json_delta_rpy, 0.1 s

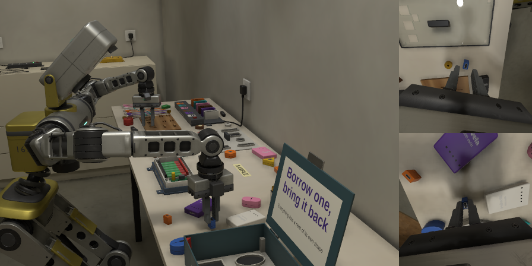R 528 -398 834, 0 0 -100, 90 43 0, 13. L 276 412 861, 0 0 -100, -100 7 0, 28. Base. Camera 516 -1533 1430, -1 95 -30, 100 0 -3

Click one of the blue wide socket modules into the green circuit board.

{"right": {"position": {"x": -1.7, "y": 4.9, "z": 19.6}, "grip": 0.00}}
